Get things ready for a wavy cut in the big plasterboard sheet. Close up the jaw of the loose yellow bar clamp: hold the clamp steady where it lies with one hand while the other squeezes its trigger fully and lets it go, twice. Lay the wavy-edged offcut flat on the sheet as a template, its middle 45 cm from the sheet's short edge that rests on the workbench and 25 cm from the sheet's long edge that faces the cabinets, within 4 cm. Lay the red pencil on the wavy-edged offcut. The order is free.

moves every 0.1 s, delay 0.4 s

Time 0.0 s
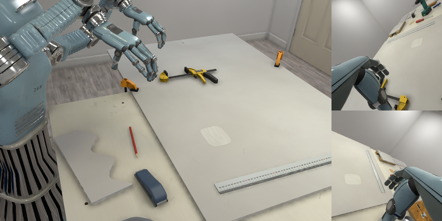C535 R480617464500600500591500460108t516523626i525655627m507655627r489656622l472656603e409587415 L485638571500600500409500540108t516477626i525345627m507345627r489344622l472344603e414650614

hold
R497501495
R494503487
R489505476 L499499499
R485506466500501500500
R483508460
R481510456
R480510454
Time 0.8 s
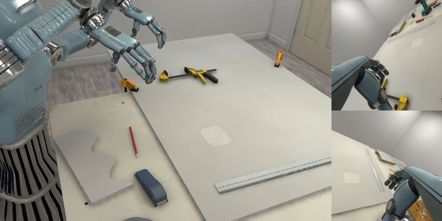C535 R478618459500600500592500460108t516523626i525655627m507655627r489656622l472656603e405589409 L485638571500600500409500540108t516477626i525345627m507345627r489344622l472344603e414650614

R479510454500501500500
R480510454
R480510454500501501500
R480510454500502501500
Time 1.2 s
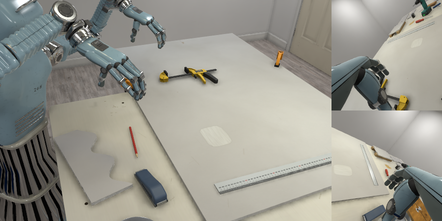C535 R469623437500600500591500459108t516523626i525655627m507655627r489656622l472656603e393594394 L485638571500600500409500541108t516477626i525345627m507345627r489344622l472344603e414650614

R480510454e455511484
R480510454e453510488
R480510453500501500500e454512491
R480510454e456511495
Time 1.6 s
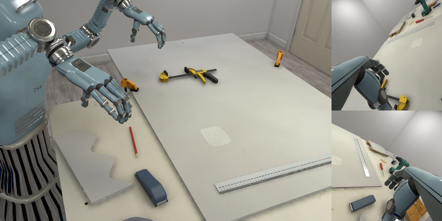C535 R460628417500600500590500457108t516523626i525655627m507655627r489656622l472656603e375601383 L485638571500600500409500541108t516477626i525345627m507345627r489344622l472344603e414650614

R480509454500501500500e457508499
R479510454
R480510454500501500500
R481509456500502500500
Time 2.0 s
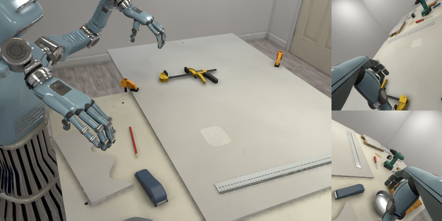C535 R453632399500600500590500457108t516523626i525655627m507655627r489656622l472656603e354606379 L485638571500600500409500541108t516477626i525345627m507345627r489344622l472344603e414650614

R482509460
R485507467
R489505474499501500500
R493504485
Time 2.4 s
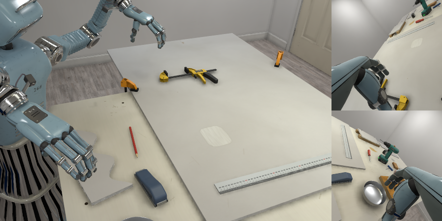C535 R444636379500600501590500456108t516523626i525655627m507655627r489656622l472656603e338608380 L485638571500600500409500541108t516477626i525345627m507345627r489344622l472344603e414650614

R497502494
hold
hold
Lt501499500i500496499m500495500r500496499l499498498
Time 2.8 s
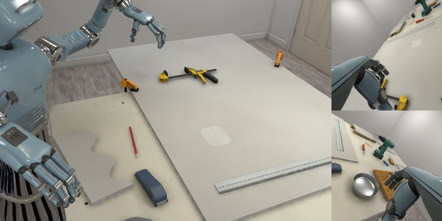C535 R439639368500600500589500455108t516523626i525655627m507655627r489656622l472656603e331609382 L485638571500600500409500541108t516477626i525345627m507345627r489344622l472344603e414650614

R500499501 Lt500490502i500492497m500491498r498487494l496496497
Lm500491498r497487493
Lt499490502m500492498r497489494l496496497
Lt500491502m500494500r499493497l497496495
Lt501491502m500495500l498496496
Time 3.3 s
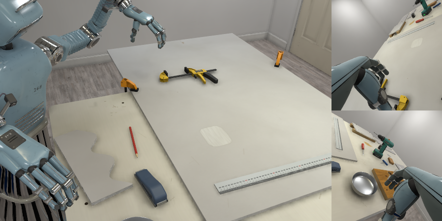C535 R440639367500600500589500455108t516523626i525655627m507655627r489656622l472656603e331609382 L485638571500600500409500540108t517475627i525341626m507340627r488339621l471343602e414650614

Lt501492501m500496500r500496499
Lt501493501r500496499l499496496
Lt500496500r500496499l499496496
Lt500502499r500496498l499497496
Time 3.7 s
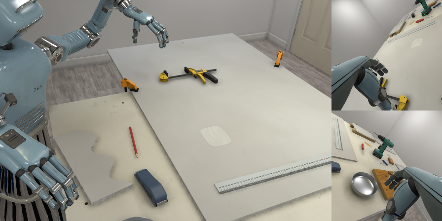C535 R440639368500600500589500455108t516523626i525655627m507655627r489656622l472656603e331609382 L485638571500600500409500540108t516461630i525337624m507330626r486326615l467339598e414650614

Lr499495498l499497496
Lt500504498l499497496
Lt500503498r499496498
Lt500503498r500496498
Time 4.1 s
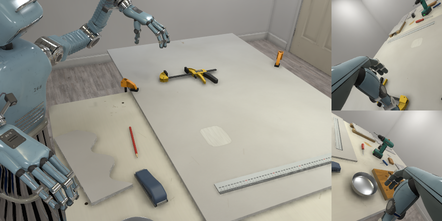C535 R440639368500600500589500455108t516523626i525655627m507655627r489656622l472656603e331609382 L485638571500600500409500540108t517457630i525337624m507329625r486322613l466335594e414650614

L500500499t500503499
L501502497499502500500
L503504493499503500500
L504506488499505500500e506504497
L505507483498507500500e510507495
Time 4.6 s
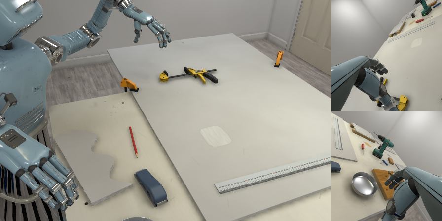C535 R440639368500600500589500455108t516523626i525655627m507655627r489656622l472656603e331609382 L485638571500600500409500540108t517463627i525337624m507329625r485315610l465332590e414650614

L506509479497508501500e513509493
L507510474496510501500e514509492
L507511469496511500500e515510491
L507512464495513500500e516511490
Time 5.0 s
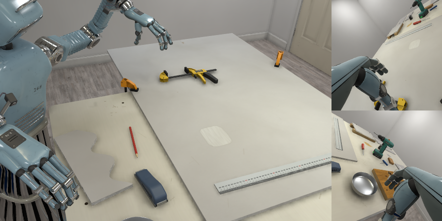C535 R440639368500600500589500455108t516523626i525655627m507655627r489656622l472656603e331609382 L487641565500600498412501547108t517464627i525337624m507329625r485314610l465332590e416652613

L506512459495515500500e518511488
L505511454494516499500e520511486
L502510449494517499500e522512484
L500509445494518499500e525511481
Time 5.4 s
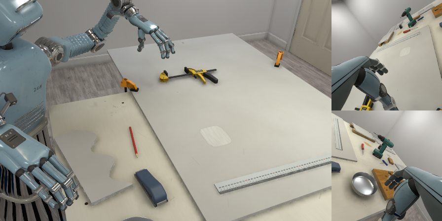C535 R440639368500600500589500455108t516523626i525655627m507655627r489656622l472656603e331609382 L490645552498600492421503562108t517464627i525337624m507329625r485314610l465332590e423656609

L496507441493519499500e526509479
L492506438493520498500
L488504435493521498500
L484503434494521498500e528502472
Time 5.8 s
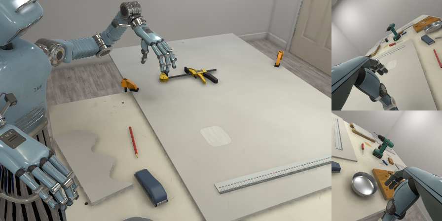C535 R440639368500600500589500455108t516523626i525655627m507655627r489656622l472656603e331609382 L492650533496599487437508577108t517464627i525337624m507329625r485314610l465332590e433659602

L479502434494521498500e527498472
L474501436494521498500e526496471
L470501438495521498500e526494469
L467502441496520497500e525489468
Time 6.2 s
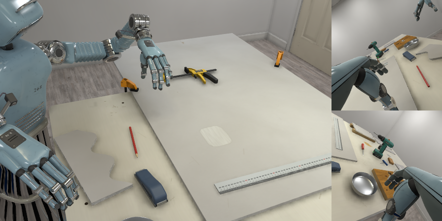C535 R440638368500600500589500455108t516523626i525655627m507655627r489656622l472656603e331609382 L488652505492598480464516592108t517464627i525337624m507329625r485314610l465332590e446660592

L464503445497519497500e523486469
L462504450498519497500e521483469
L462507455499518497500e518481470
L462509461500516496500e516478471
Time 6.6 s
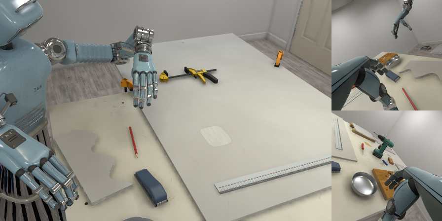C535 R440639368500600500589500455108t516523626i525655627m507655627r489656622l472656603e331609382 L477653477489597478495521598108t517464627i525337624m507329625r485314610l465332590e458657578

L464511466501514496500e513478474
L467513471502513496500e511477474
L471514477502511496500e509475476
L474515481502510496500e507475479
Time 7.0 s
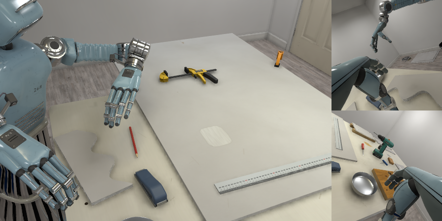C535 R440638367500600500589500455108t516523626i525655627m507655627r489656622l472656603e331609382 L461656456488597481524521595108t517464627i525337624m507329625r485314610l465332590e466648565

L478516485503508495500e505475480
L483516489504507495500e503476482
L487516492504506495500e501476484
L490514494503505495500e500477486
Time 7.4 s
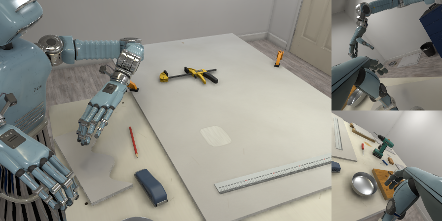C535 R440639368500600500589500455108t516523626i525655627m507655627r489656622l472656603e331609382 L446663443492599488544514589108t517464627i525337624m507329625r485314610l465332590e471637554

L492513497503504495500e499479488
L496512498503503496500e499483491
L498510499502502496500e498484491
L499508500502501497500e498487493
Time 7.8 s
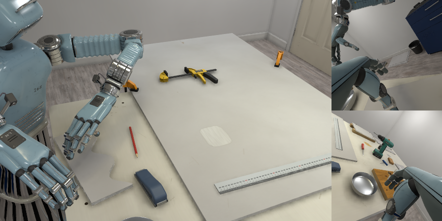C535 R440638367500600500589500455108t516523626i525655627m507655627r489656622l472656603e331609382 L441669440498600494552506585108t517464627i525337624m507329625r485314610l465332590e471626546

L499506501502501497500e499492496
L500504501e499493497
L500502500e499495497
Le500500500
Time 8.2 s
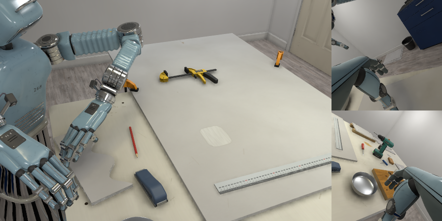C535 R440639367500600500589500455108t516523626i525655627m507655627r489656622l472656603e331608382 L440674439504600499556499583108t517464627i525337624m507329625r485314610l465332590e471619542

hold
hold
hold
L500500501
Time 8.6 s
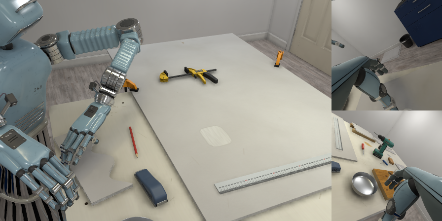C535 R440638367500600500589500455108t516523626i525655627m507655627r489656622l472656603e331608382 L440676439506600500556497583108t517464627i525337624m507329625r485314610l465332590e471618541

L500502501500500499500
L500503501
L500504501
L501504501500501500500
L501504501
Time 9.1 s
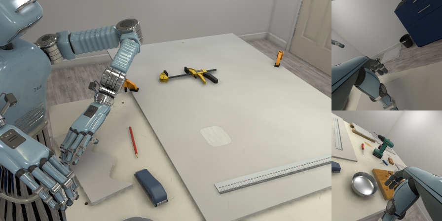C535 R440639367500600500589500455108t516523626i525655627m507655627r489656622l472656603e331609382 L440676439506600500556497583108t517464627i525337624m507329625r485314610l465332590e471618541

L500504501
L500504501
L500505500
L500505500
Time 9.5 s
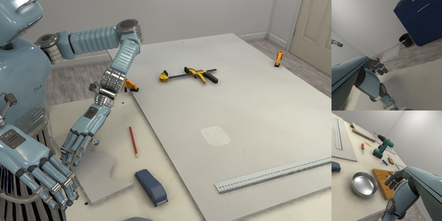C535 R440639367500600500589500455108t516523626i525655627m507655627r489656622l472656603e331609382 L440678439507600500557496582108t517464627i525337624m507329625r485314610l465332590e471619541

L500505500
L499505500
L500506501
L500506501
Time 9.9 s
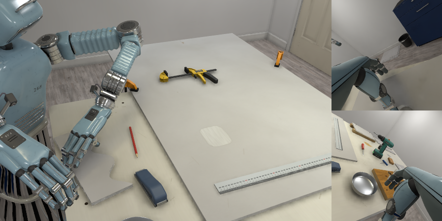C535 R440639367500600500589500455108t516523626i525655627m507655627r489656622l472656603e331609382 L440680439507600500557496582108t517464627i525337624m507329625r485314610l465332590e471621541

L500505500
L499505500
L499506500
L500506501
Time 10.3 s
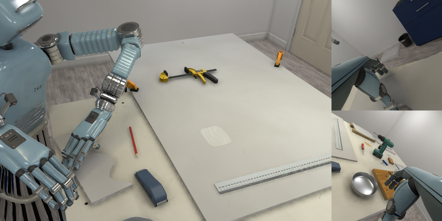C535 R440639367500600500589500455108t516523626i525655627m507655627r489656622l472656603e331609382 L440682440507600500557496582108t517464627i525337624m507329625r485314610l465332590e471622541

L500505501
L500507501m499500501
L500500500t500499500m498501501
L500499500t500497500i501500500m498501502
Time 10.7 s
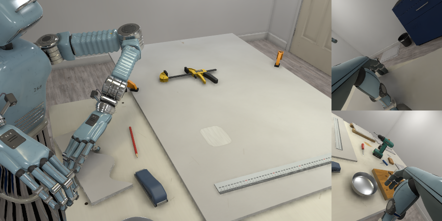C535 R440639368500600500589500455108t516523626i525655627m507655627r489656622l472656603e331609382 L440685439506600500557497582108t517464627i525337624m507328625r485314610l465332590e471623541

Lt500495500m498502502
Lt500499500m500503502
Lt500502500
Lm502503501
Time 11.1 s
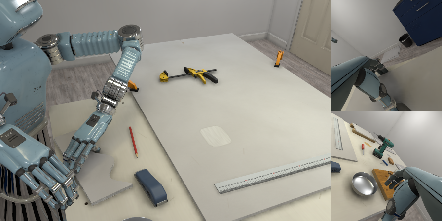C535 R440639368500600500589500455108t516523626i525655627m507655627r489656622l472656603e331609382 L440685440506600499557497582108t517464627i525337624m506328625r485314610l465332590e472624541

Lm503503501
L501501502m503503500
L502501504
L503501506m501502500
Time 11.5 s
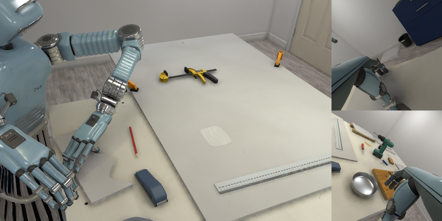C535 R439639367500600500589500455108t516523626i525655627m507655627r489656622l472656603e331609382 L440685439506600499557497582108t516463627i526337624m505328626r485314610l465332590e472624541

L504500506m499501501
L503500504m497501501
Lm495500502
Li499501500m495500502
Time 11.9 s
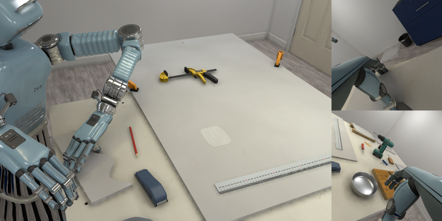C535 R439639367500600500589500455108t516523626i525655627m507655627r489656622l472656603e331609382 L441685440506600499557497582108t516464627i526337624m508329625r485314610l465332590e471624542

Lm496500502
Lt500492500i498502500m499501501
Lt497491500i498502501m502499500
Lt496480502i499502501m503499499
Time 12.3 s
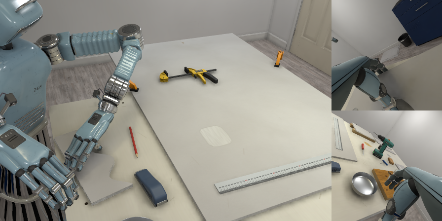C535 R440639368500600500589500455108t516523626i525655627m507655627r489656622l472656603e331609382 L442685441506600499557497582108t516464627i526337624m504327626r485314610l465332590e471624543

Lt497480501i500501501m504502499
Lt500480500i501500501m505502499
Lt501480498i502500501m504503499
L499500500t501480498i503502502m502504501
